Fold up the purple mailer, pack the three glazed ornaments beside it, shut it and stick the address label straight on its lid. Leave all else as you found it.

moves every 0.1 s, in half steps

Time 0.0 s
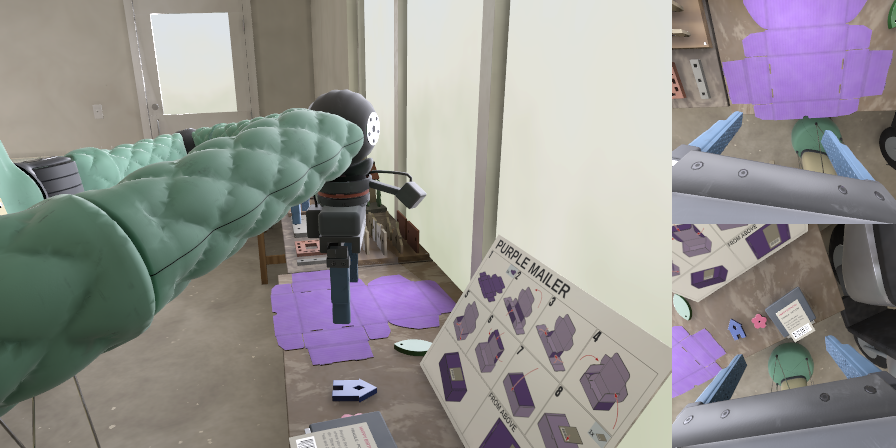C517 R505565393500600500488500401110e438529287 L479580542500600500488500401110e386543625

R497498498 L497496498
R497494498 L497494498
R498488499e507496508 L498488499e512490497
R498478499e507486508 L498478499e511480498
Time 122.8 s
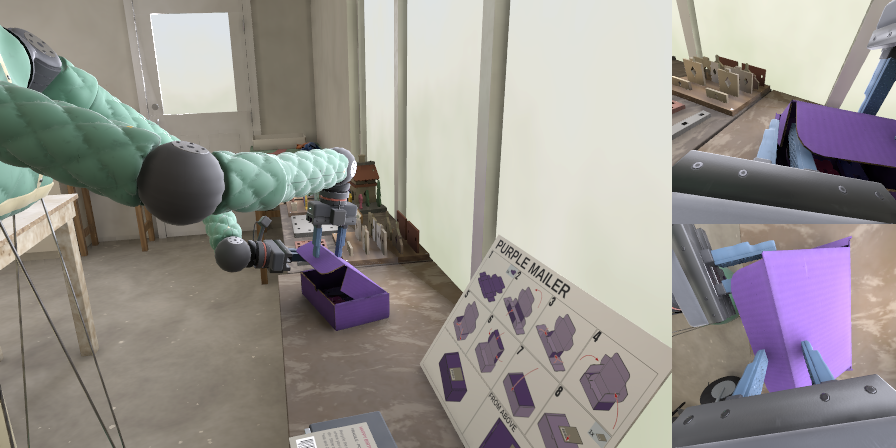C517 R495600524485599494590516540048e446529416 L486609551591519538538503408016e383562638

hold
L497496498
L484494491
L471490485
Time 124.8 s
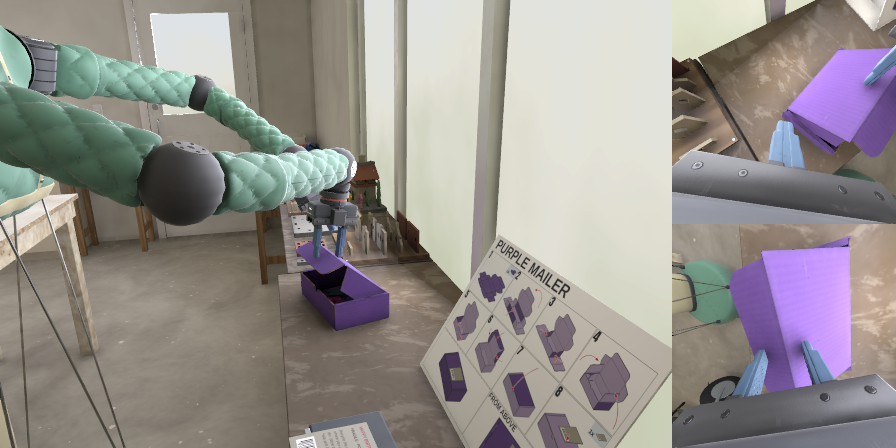C517 R495600524485599494590516540048e446529415 L501598569544586472438506422000e388503665

L553504503504532531500e573504447
L561512489506538535500
L564518466507542538500
L556526440506538535500
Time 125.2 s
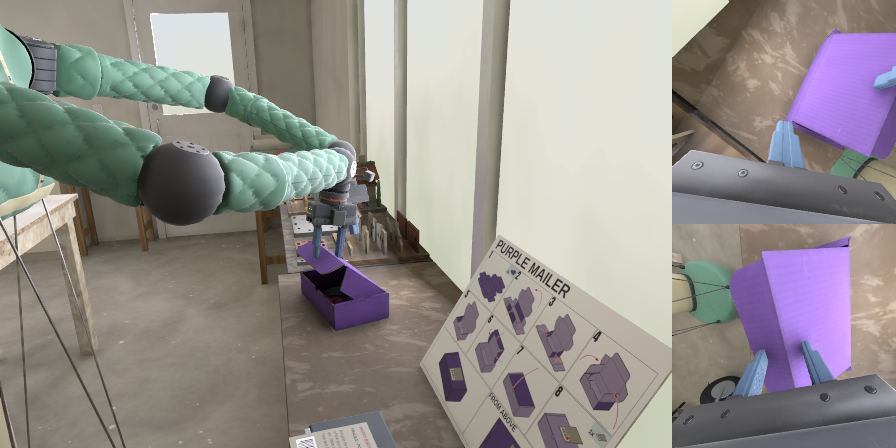C517 R495600525485599494590516540048e446529415 L513601567515593467420492440000e406504651

L545532424505534529500
L539538419505532526500e601544361
L531542420505526524500e587544360
L516552419503514512500e564552380
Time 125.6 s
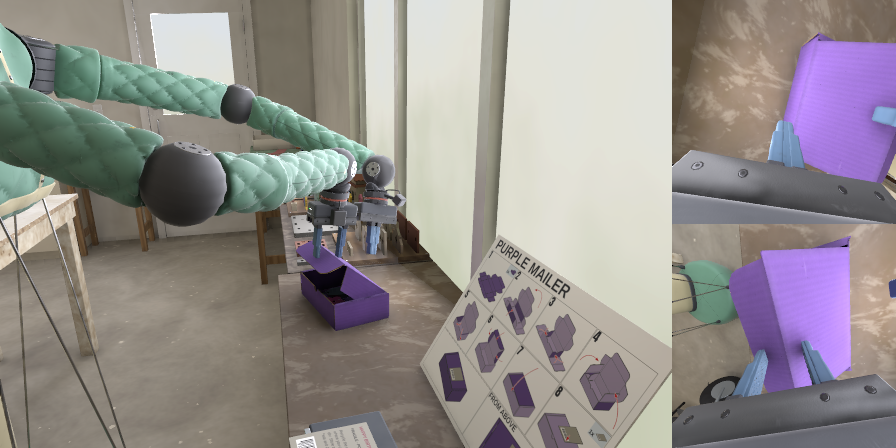C517 R495600524485599494590516540048e446529415 L524611548486594470412474461000e425511625

L503558427e539554409
L498548443e527544428
L496534462
L491524478
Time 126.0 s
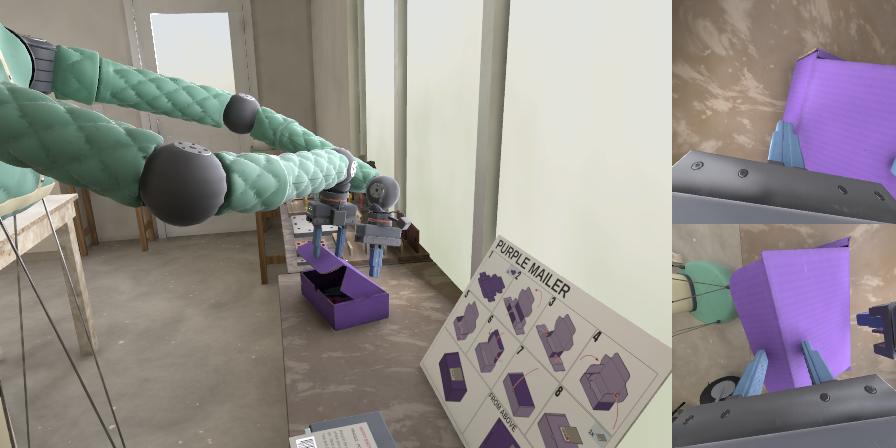C517 R495600525485599494590516540048e446528416 L524620538485594470412474461000e430518614

L488516489
L492508497
L496502499
hold
hold
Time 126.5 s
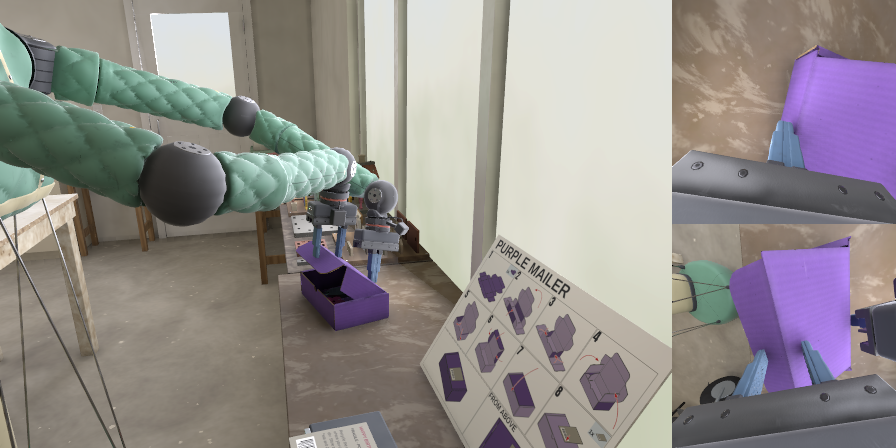C517 R495600525485599494590516540048e446528415 L522623536486594470412474461000e430520614

R495502496504500491500
R494504498507502480496
R495508496511502476500
R495508496512500471493e492508471
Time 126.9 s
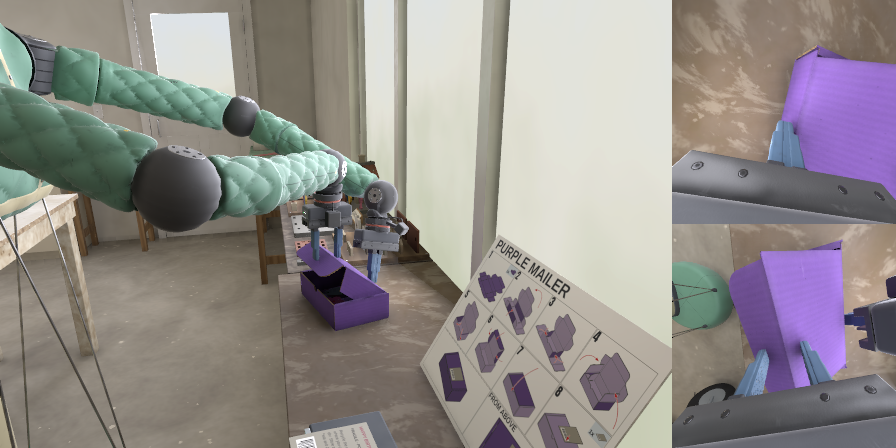C517 R495601524497600499592503540044e444530410 L522623536486594470412474461000e430520614

R497508498513500470500e491508468
R498508499514500468497 L498498499
R498512499515500467500
R498512499518500463497
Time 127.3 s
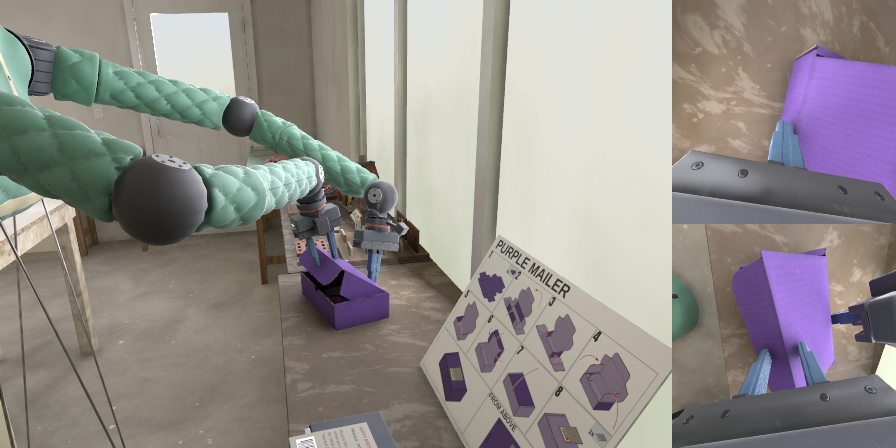C517 R495604524522597509589477539038e442531401 L522623536486594470412474461000e430520614

R498510499516500462500
R498510499516500462497
R498512499517498465500
R497514498515498467500
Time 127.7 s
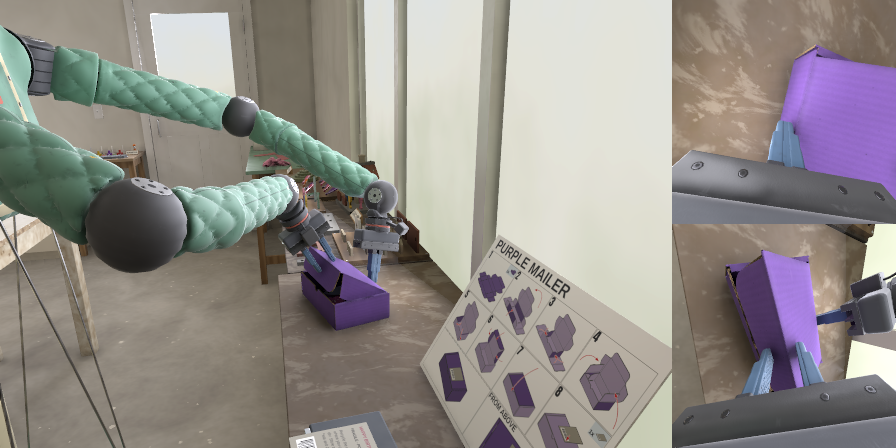C517 R494606524544588519580452535032e437537392 L523623536486594470412474461000e430520614

R497516498513500470500
R495514496511500476500
R497510498507500485500
hold
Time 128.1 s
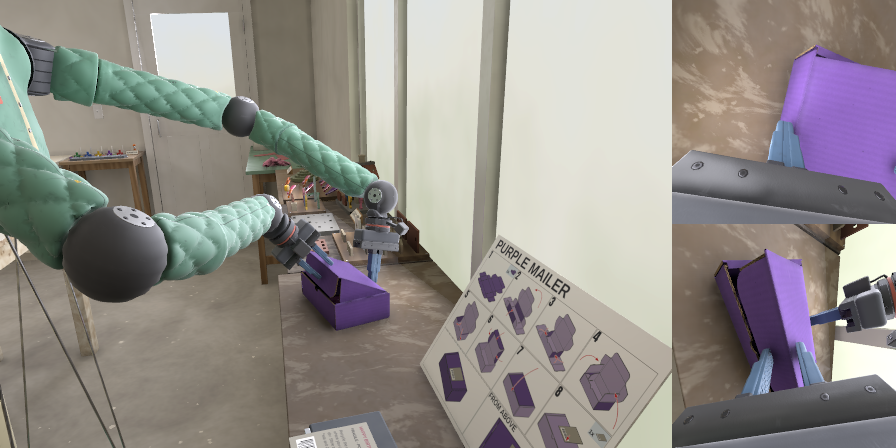C517 R494609524560575527569434531033e432545388 L523623536486594471412475461000e430520613

hold
R501500498501500498500
hold
hold
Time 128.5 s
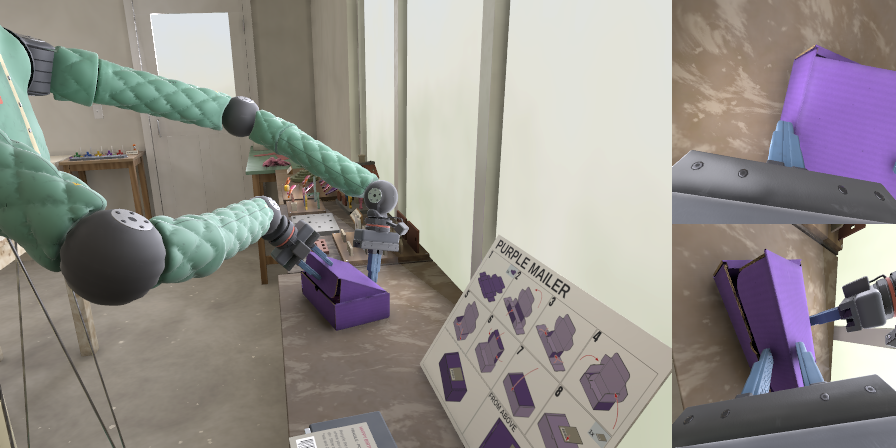C517 R494609524561574528568433530033e431545388 L523623536486595471412475461000e430520613

R501506498502500494500
R500514497504500488500
R497518498504500491500
R495518496502500497503
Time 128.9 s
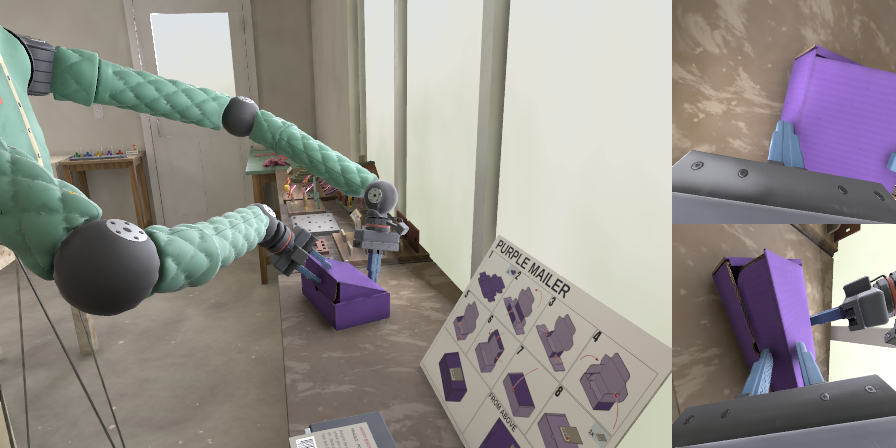C517 R493611524565570529564429529033e429548387 L523623536486595471412475461000e430520613

R495514496493500512500e515486517
R492512494484500531503e533462530
R491508496481500541500e538456536
R489508494480500545500
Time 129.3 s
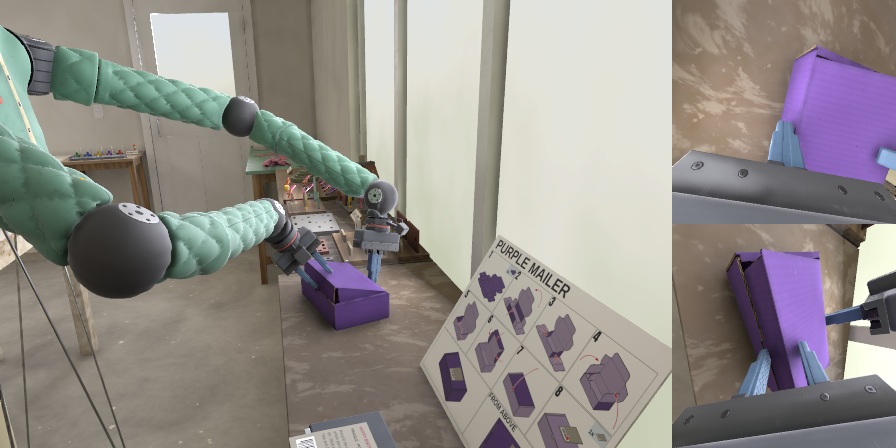C517 R492614523551583523576444534039e434542391 L523624536486594471412474461000e430520613

R488510493480500545500
R488512493483500539500
R489514494486500532500
R492514497489500524503
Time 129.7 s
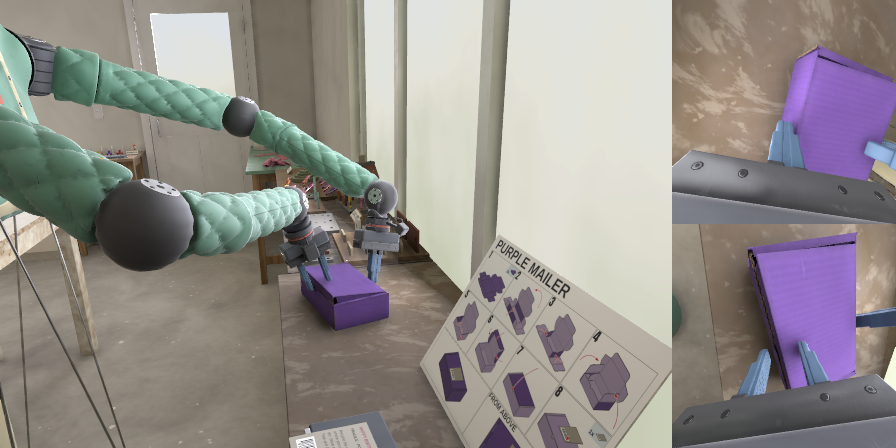C517 R490618522525596511588473539040e438538398 L523624536486594470412474461000e430520614

R497514498492500517500
R497514498494500511500
R497514498
R498512499
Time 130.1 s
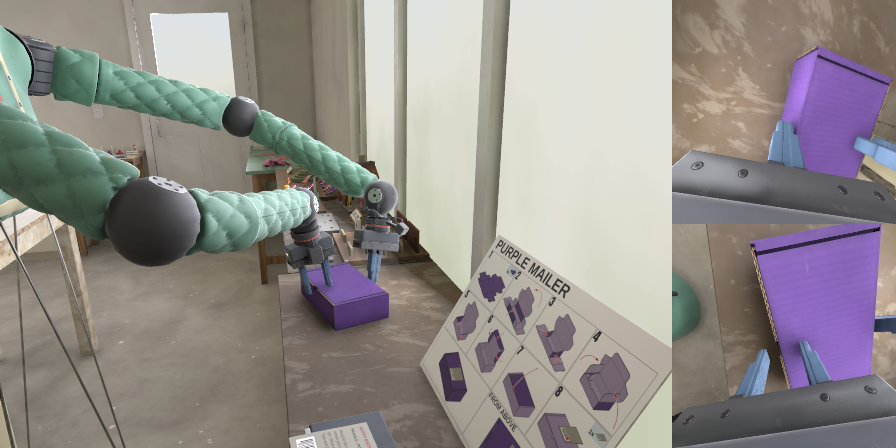C517 R489621522516598507590482540043e439538402 L522624536486594470412474461000e430520614

R498506499
hold
hold
R497478498 L504480501
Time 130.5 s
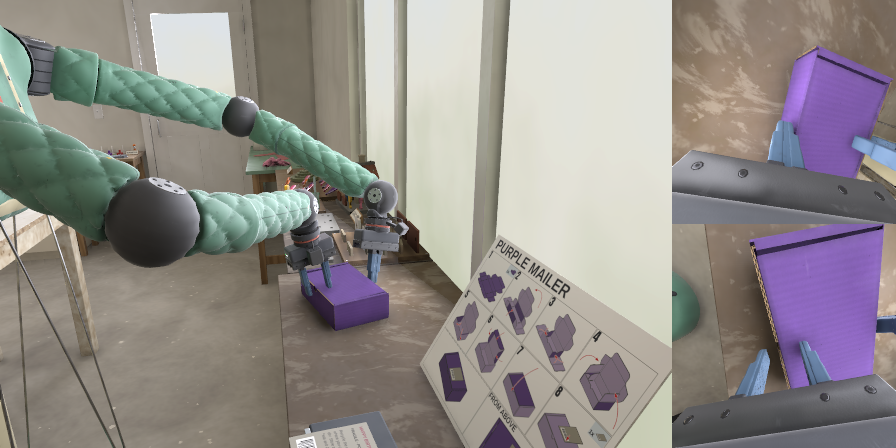C517 R490621522516598507590482540043e439538402 L522623536486594470412474461000e430520613

R494450495500500500496 L509460502
R487422480e509466479 L506438502e514478488
R475410463502500501491e507458460 L500424497504502501500e514466488
R469408449 L490420487517504501500e521456479
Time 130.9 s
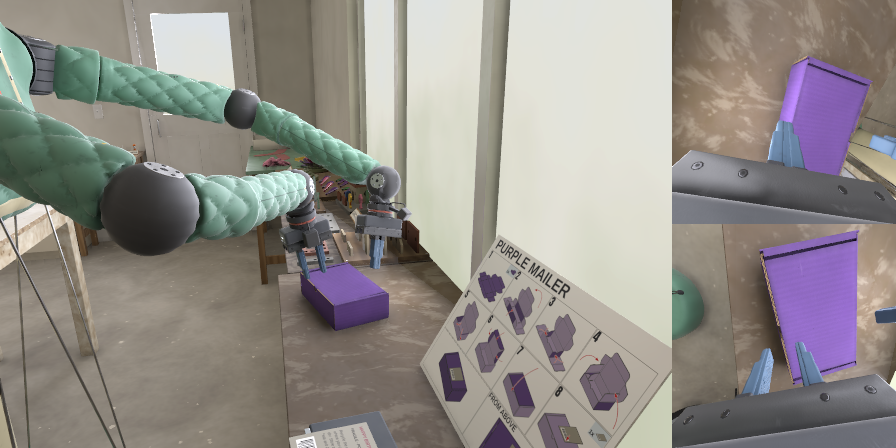C517 R487607519516598507590482540032e440531395 L524612537485595472412475461000e431513616

R466418439 L481430478527506501500e529452465
R471434445 L481444475527506501500
R479456461 L483464479524504501500
R489478482 L490484493514502501500
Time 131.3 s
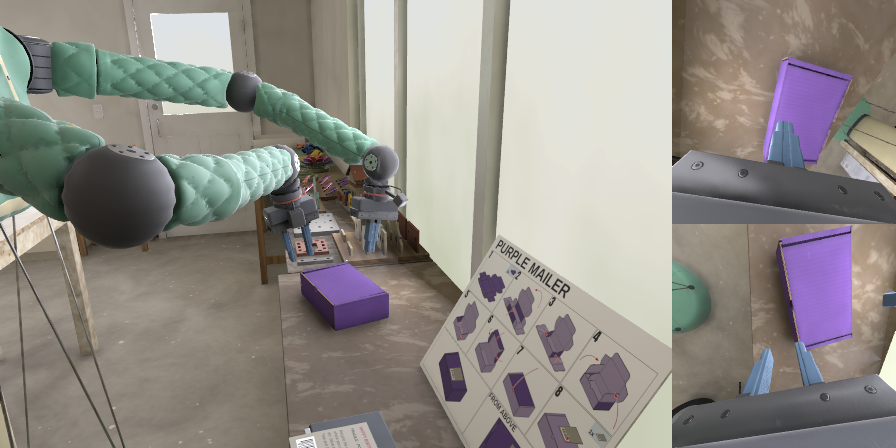C517 R481594508516598508590482540032e438524383 L521601533485598489410481460000e435502612

R496492495497500500497 L496494499
hold
R496496502500500500500
R496496499
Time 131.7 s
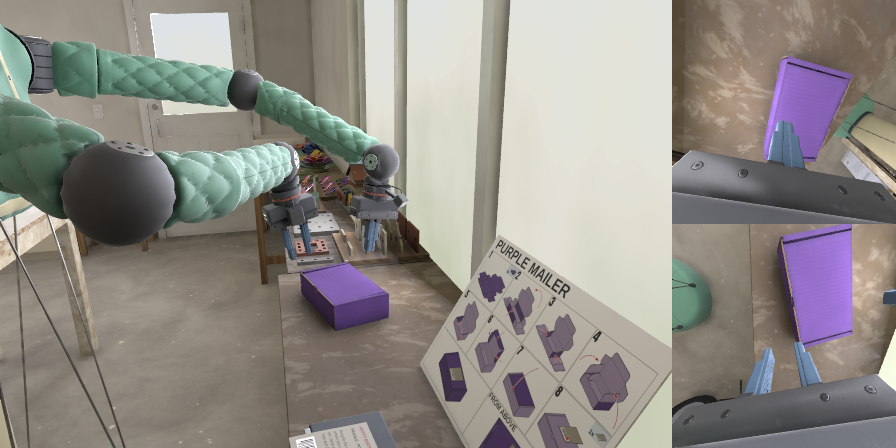C517 R481592507516599507590483540029e438524382 L520600533484598493410483460000e435501612

hold
hold
hold
hold
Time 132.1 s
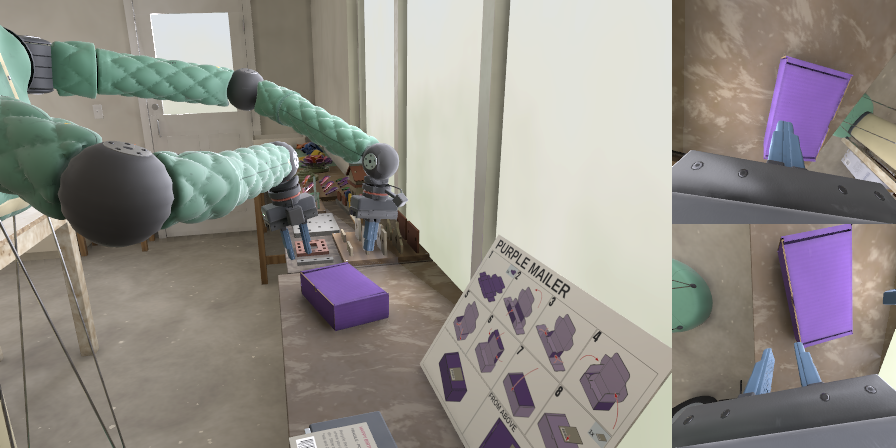C517 R481592507516598507590483540029e438524382 L520600532484598493410483460000e435501612

hold
hold
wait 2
R498498499501502498500
R500500500
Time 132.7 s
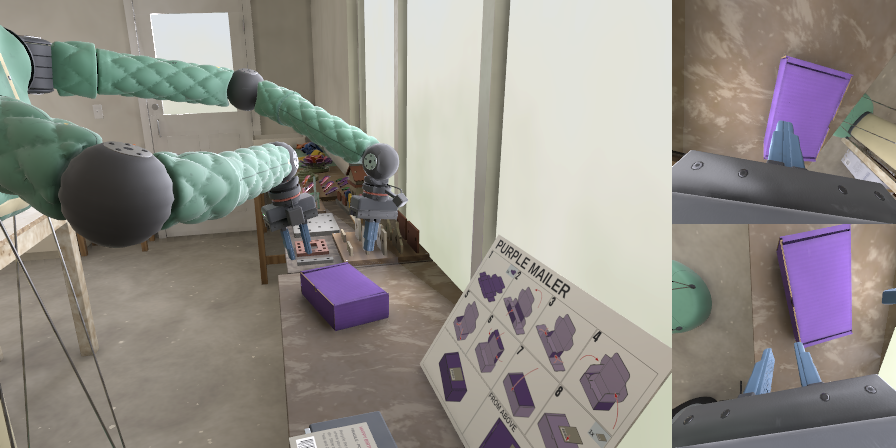C517 R481592507516598507590482539029e438524382 L520600532484598493410483460000e435501612

R500502500504502498500e495518504
R502502501505502496500e492524501
R503502500505504496500e490526500
R504504498506504495500
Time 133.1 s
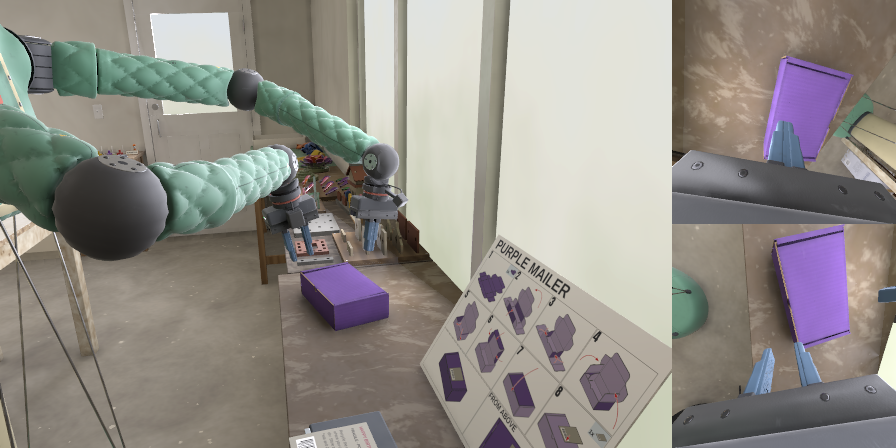C517 R482593507519598511591479537029e436527381 L520600532484598493410483460000e435501612

R504506498506504495500e487530498
R506504499508506493500
R506506499510508493500e481538495
R508508496510508493500e476544495
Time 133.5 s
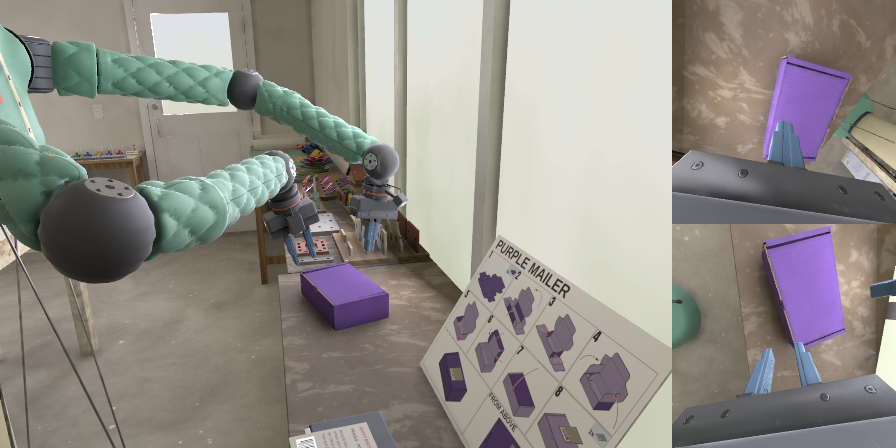C517 R484595507524596516591472530029e433533378 L520600532484598493410483460000e435501612

R510510493512508491500e475544493
R512508491510510490500e474542491
R511508488510510490500e472546491
R512508487513510490500e467548490
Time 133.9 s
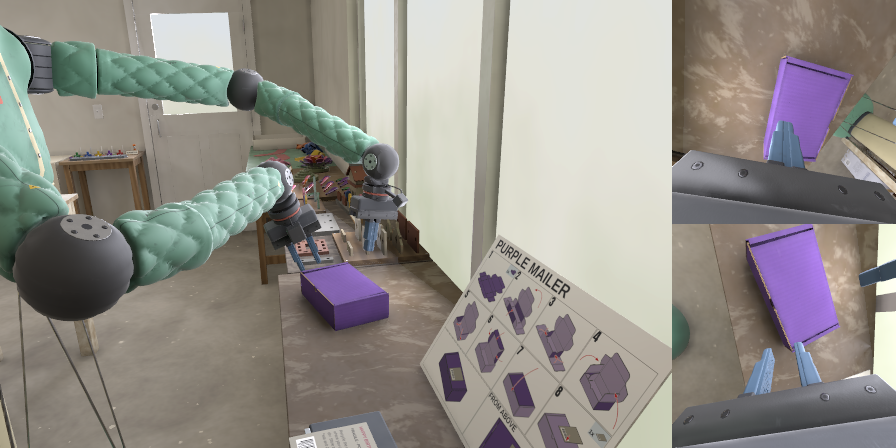C517 R487598505532592522591464521029e427543375 L520600532484598493410483460000e435501612

R514508485514512488500e464546488
R513510480512514487500e462546487
R515512474512514487500e458550486
R516510469512514487500e455548486
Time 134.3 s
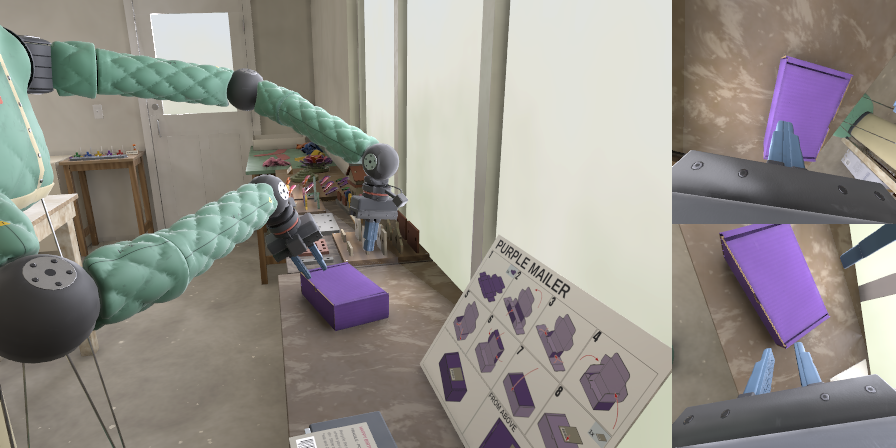C517 R490601500542587527589454508029e417553370 L520600532484598493410483460000e435501612

R515508467512514487500e454546485
R517508461512516484500e449548484
R516510457512516484500e448546483
R514510452509516484500e447544484
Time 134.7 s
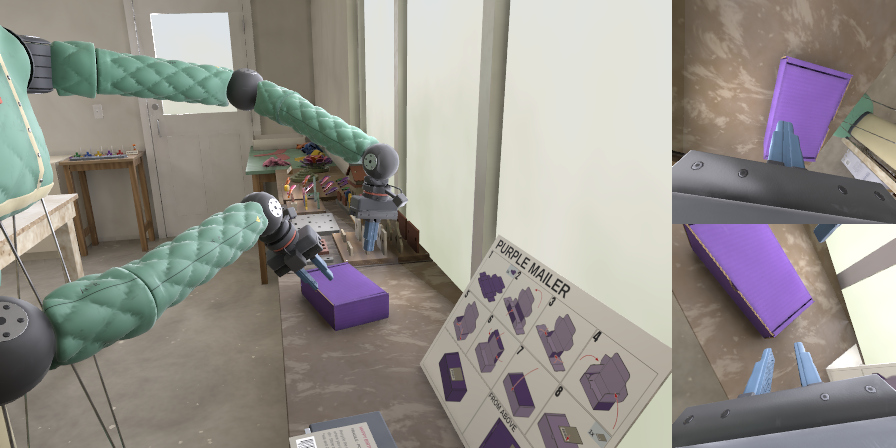C517 R494603493553580529584446495029e406562365 L520600532484598493410483460000e435501612

R514510442509516484500e442544484
R512508438509516482500e442540481
R510506434507516480500e439536481
R508506430506518482500e438534483
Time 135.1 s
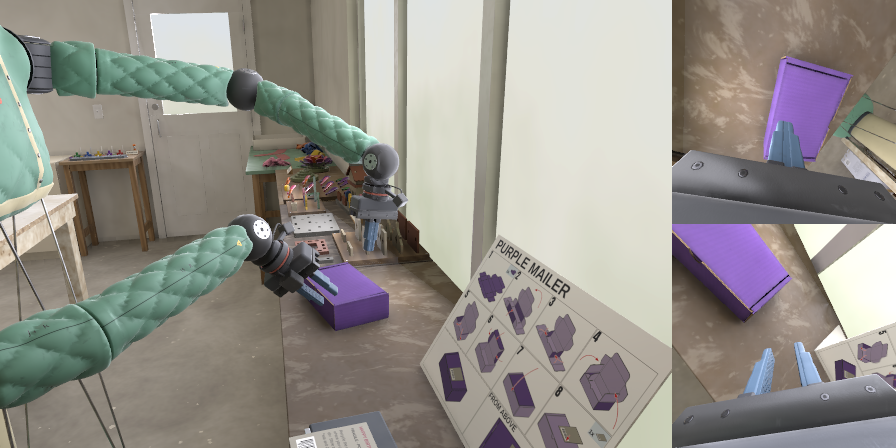C517 R497605479566570526575437482029e391571359 L520600532484598493410483460000e435501612

R506506429506516482500e438532483
R503508424505516481500e435532480
R498504420502516481500e436526482
R495502418502514481500e435522480
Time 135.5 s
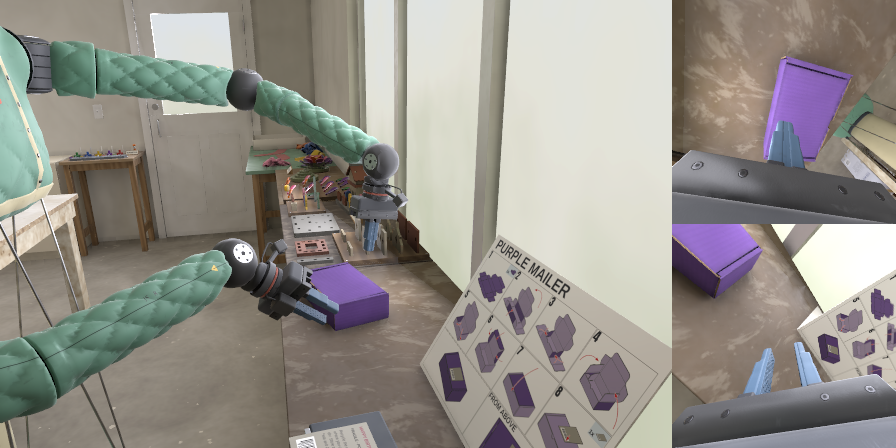C517 R498607460579559519562427470029e375577353 L520600532484598493410483460000e435501612

R493502417502512481500e435518480
R490500417499512482500e436516482
R486498416496512482500e437514484
R481496415495512481500e437512484
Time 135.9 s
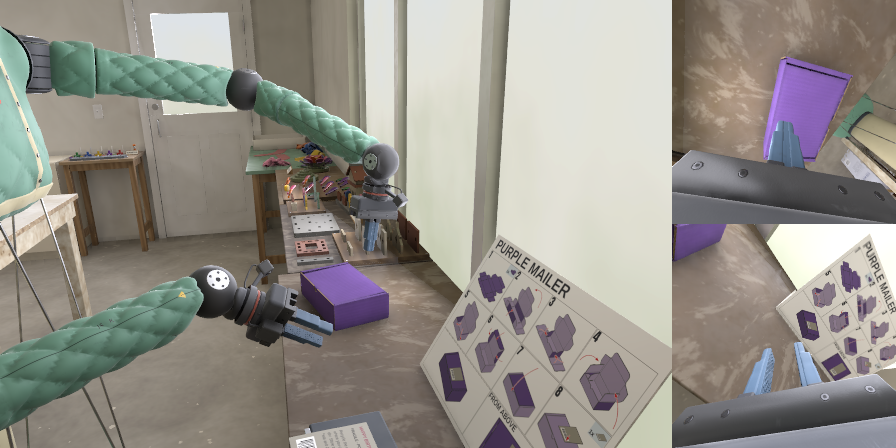C517 R495607441587548511548419466029e359579346 L520600532484598493410483460000e435501611

R482494418493510482500e441508482
R479494421493508482500e442504484
R475490423493508482500e442502484
R473488424492506484500e442498484
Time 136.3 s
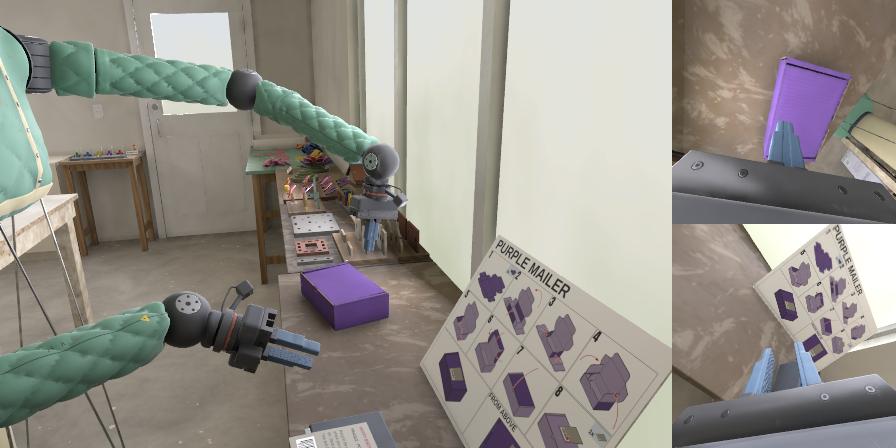C517 R491606423593536504536412468029e344579341 L520600532484598493410483460000e435501611

R472488428491504486500e447498484
R471488433489504484500
R472486438490504487500
R471484443490502487500
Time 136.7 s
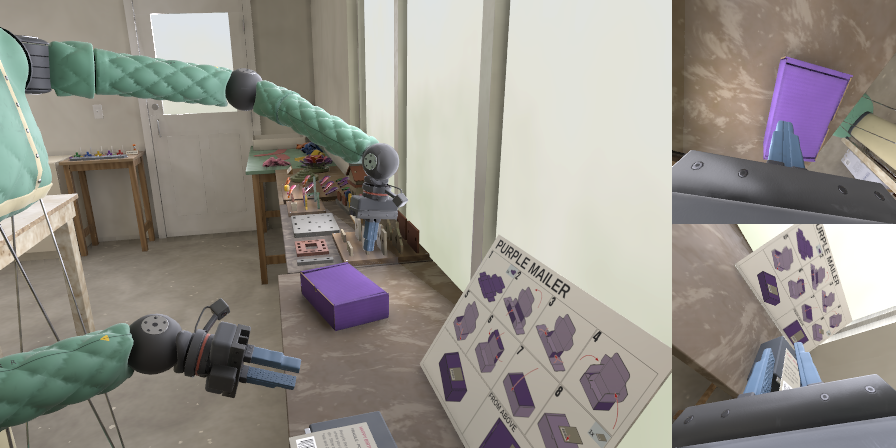C517 R485604408596527500526407474029e330577335 L520600532484598493410483460000e435501611

R470484447490500487500
R469484449488500489500
R472484454487500490500e463492492
R472484458489500492500e465494496
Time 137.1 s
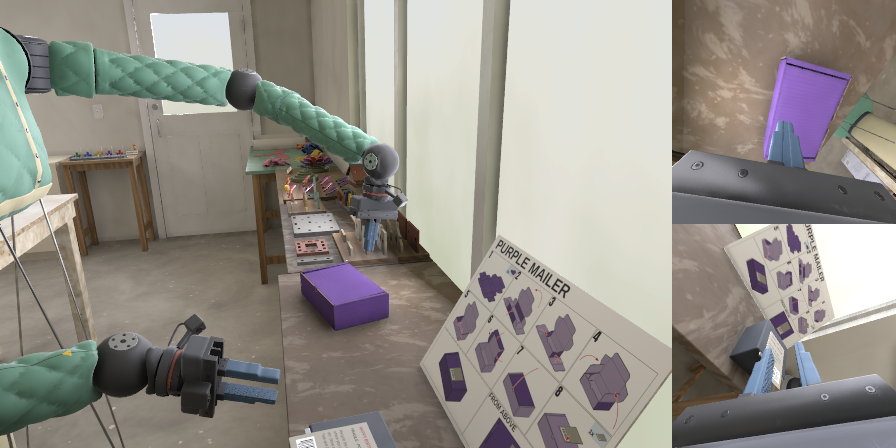C517 R479601397598519498519403482029e320573331 L520600532484598493410483460000e435501611

R473484462489500492500e470490493
R475484466489498492500
R476486469490498493500
R477486475492498494500
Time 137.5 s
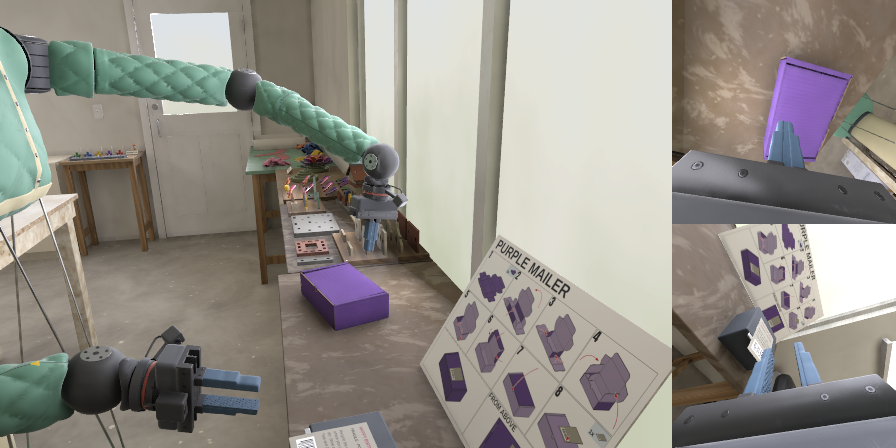C517 R474599390599514498514402489029e311569328 L520600532484598493410483460000e436501611

R480486477492496494500
R480486480491498496500
R482488484491498496500
R485488486492498497500
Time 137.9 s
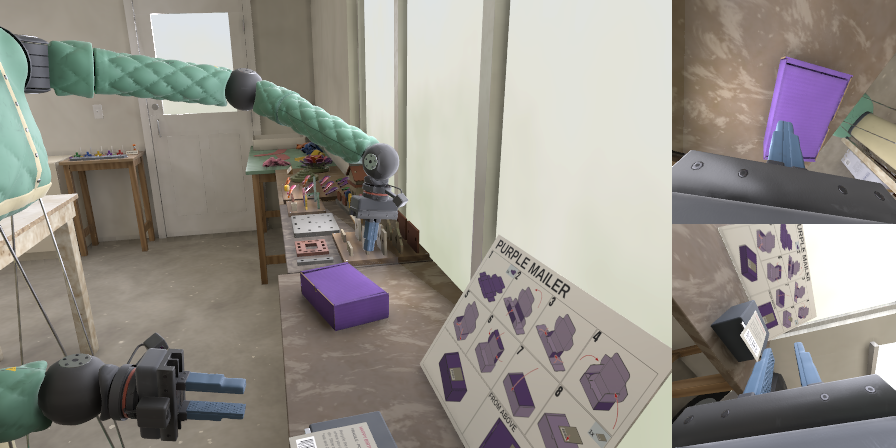C517 R470596385599510500510401496029e306566326 L520600532484598493410483460000e436501611

R488492489494498498500
R489492492495498496500
R490494493
R492494497498500499500
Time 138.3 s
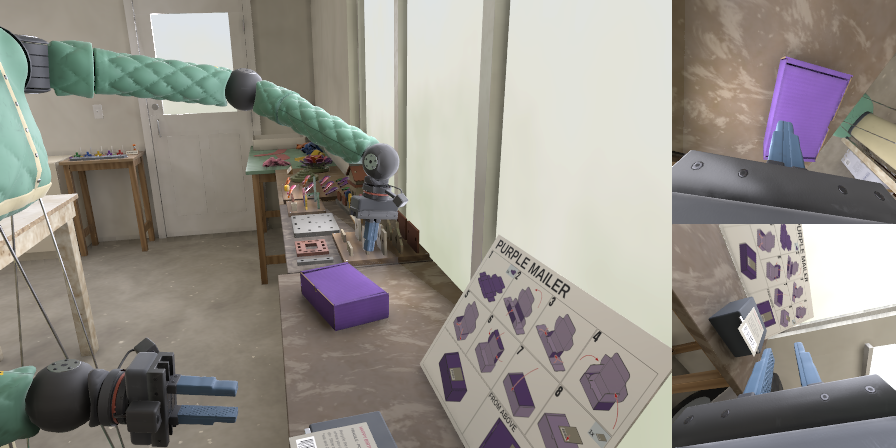C517 R468595383600509501509400499029e303565326 L520600532484598493410483460000e436502611

R494494498
hold
hold
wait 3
R499496504
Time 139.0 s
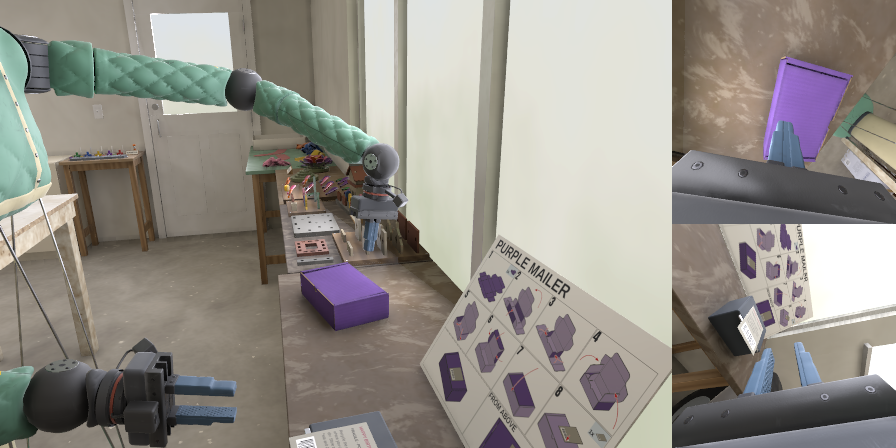C517 R468595382600509501509400500029e302564325 L520600532484598493410483460000e436502611

hold
R498496503
hold
hold
R502516501
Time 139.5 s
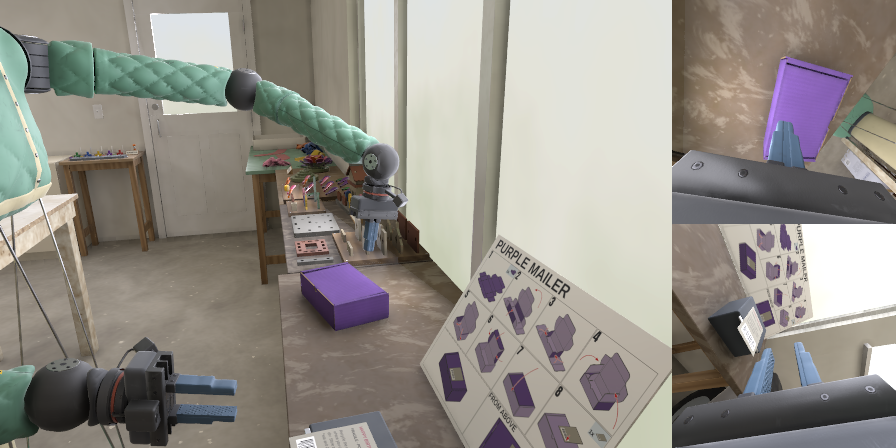C517 R468595383600509501509400500029e303564326 L520600532484598493410483460000e436502611

R506536502
R509554502
R513570502e511556548
R523570503
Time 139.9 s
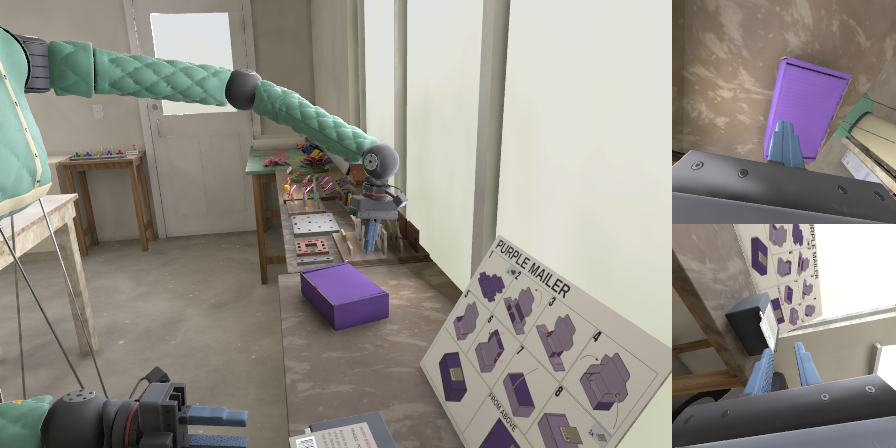C517 R471607383600509501509400500029e302574334 L520600532484598493410483460000e436502611

R533560503
R536536502
R532512501
R520500500
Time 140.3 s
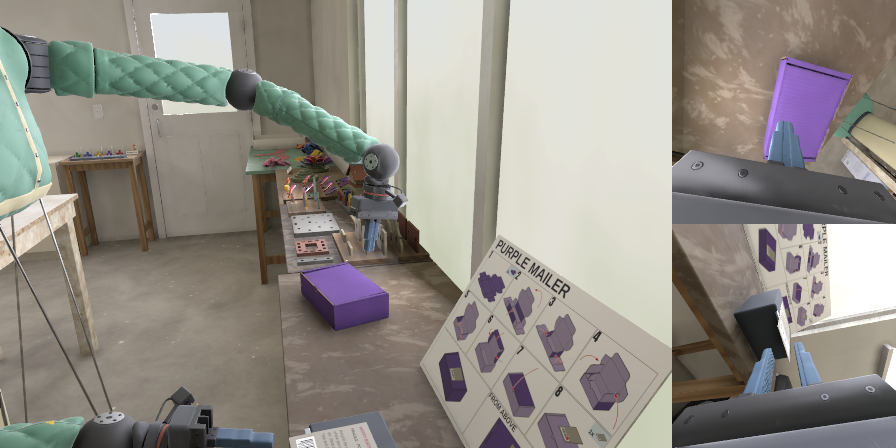C517 R479616383600509500509400500029e307582342 L520600532484598493410483460000e436501611

R507496500
hold
hold
hold
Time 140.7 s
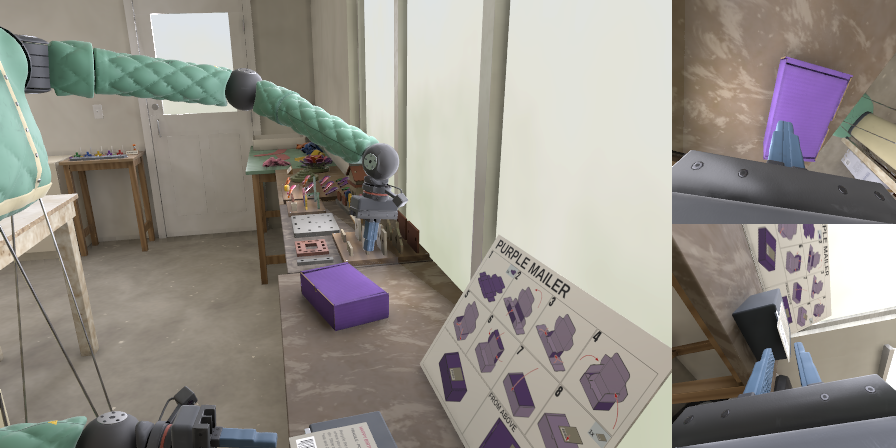C517 R480616383600509500509400500029e308582342 L520600532484598493410483460000e436501611

hold
R516498502
R533498503
R539498502
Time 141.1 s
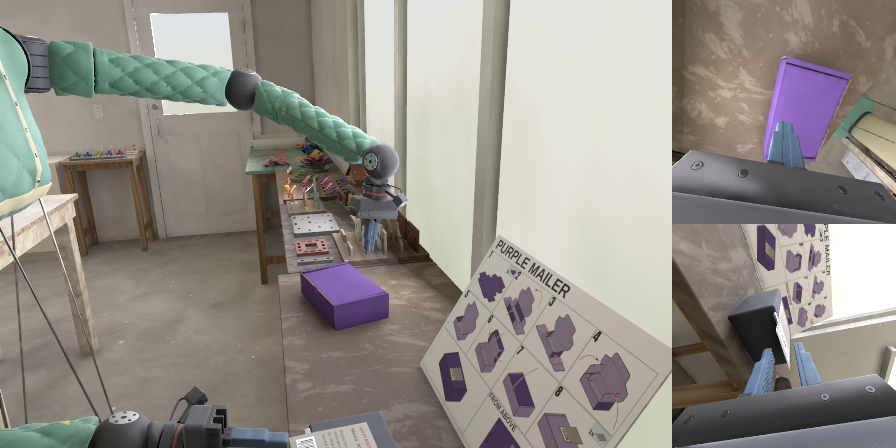C517 R485617383600509501509400500029e312583342 L520600532484598493410483460000e436502611

R536498502
R519498502
R503494502
R496496502
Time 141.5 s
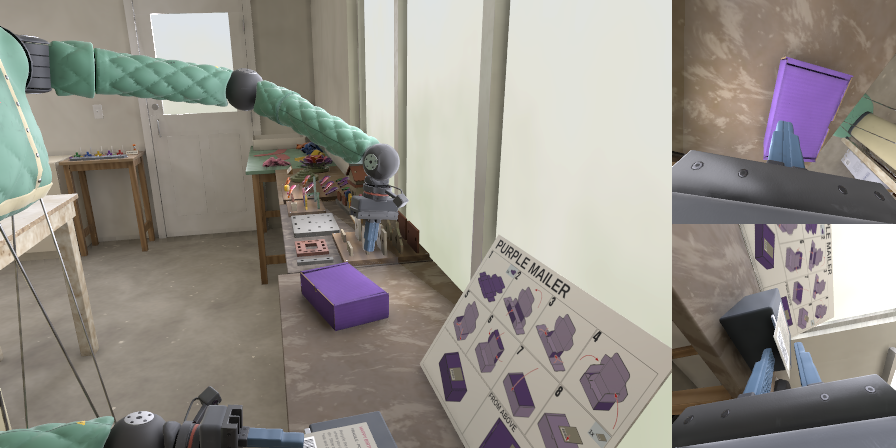C517 R489616383600509500509400500029e316584343 L520600532484598493410483460000e436501611

R496496502498500499471
hold
R499498502
hold
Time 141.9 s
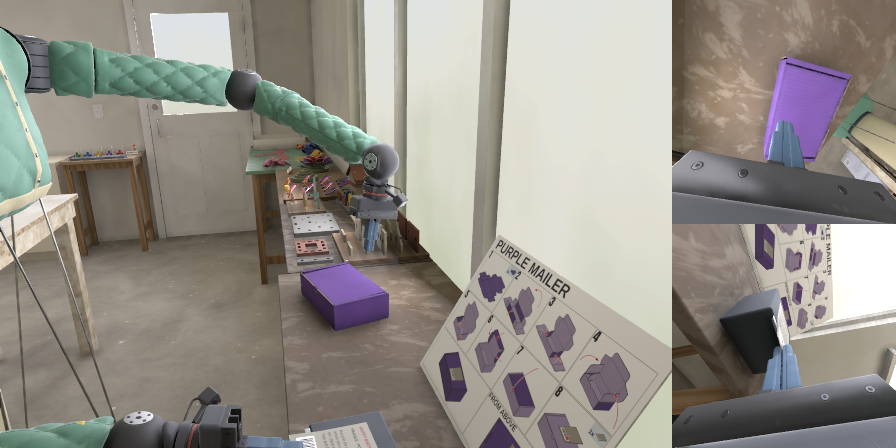C517 R488616383600508500508400500000e316585344 L520600532484598493410483460000e436501611

hold
hold
R495474506e521478473
R491448516e527460455
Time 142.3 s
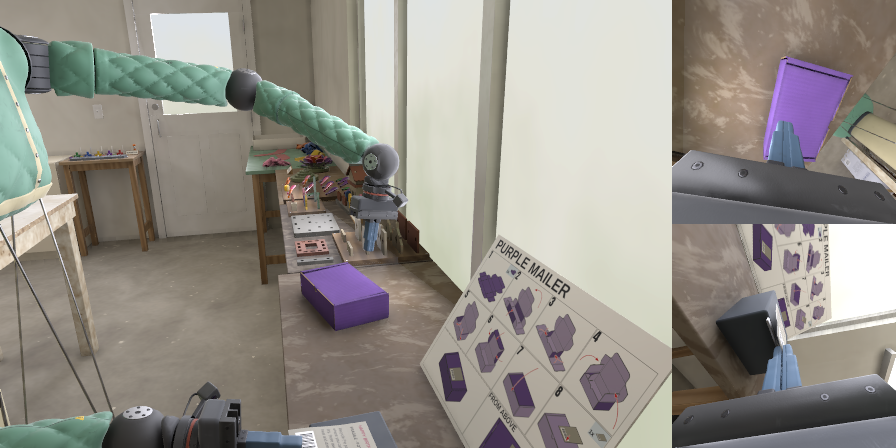C517 R488613384600508500508400501000e316583342 L520600532484598493410483460000e436502611

R490430543e533462460
R491428574e543478477
R497446596500496503500e550500500
R502468607500494503500e551520522
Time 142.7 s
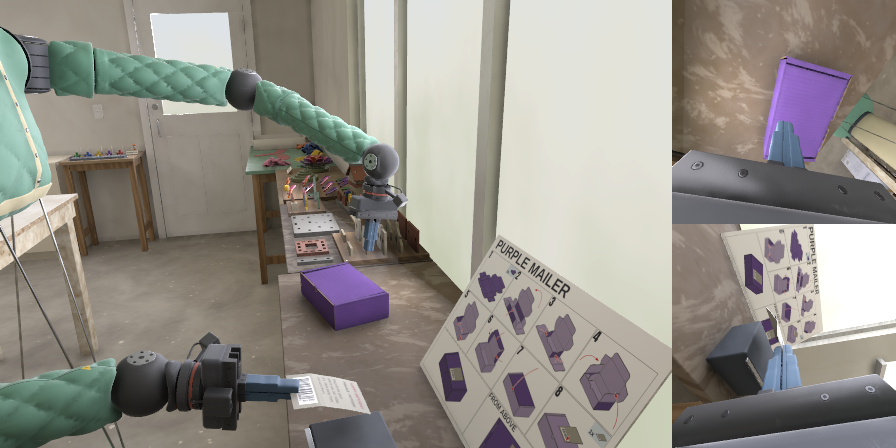C517 R487601400600510502510400500000e323577336 L520600532484598493410483460000e435501611

R504486614500494500500e553534540
R504498614500494500500
R504502614499494502500
R504504614499492502500
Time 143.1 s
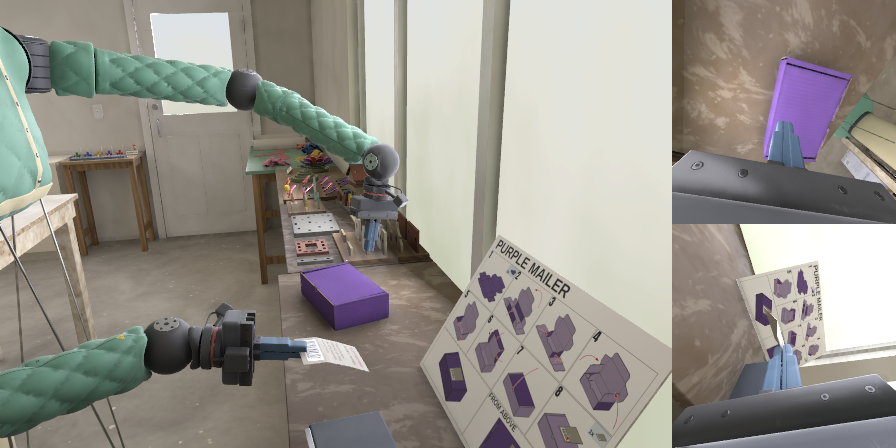C517 R488601422599510505510401501000e331585345 L520600532484598493410483460000e436501611

R504502611499492502500
R504502614500494503500e552536560
R505502612500494503500e553534563
R505502612500492500500e550534566
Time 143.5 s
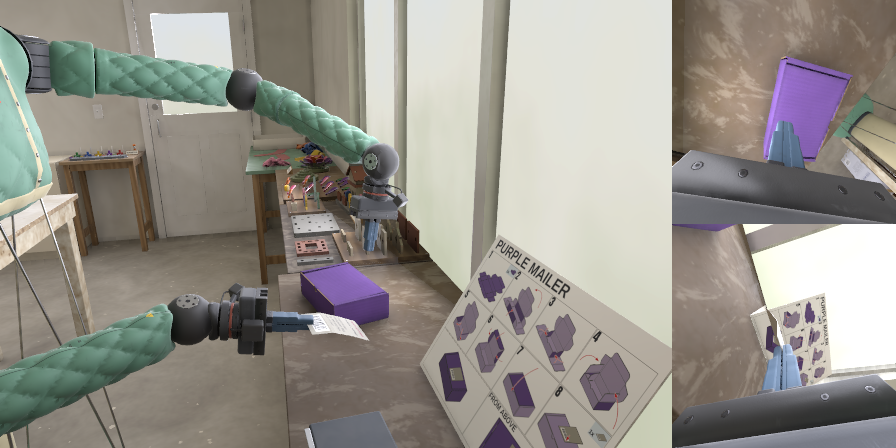C517 R490602450599512511512401502000e340593358 L520600532484598493410483460000e436501611

R504502611500492500500
R504502614500494503500
R504502611500494503500
R504502614499494502500
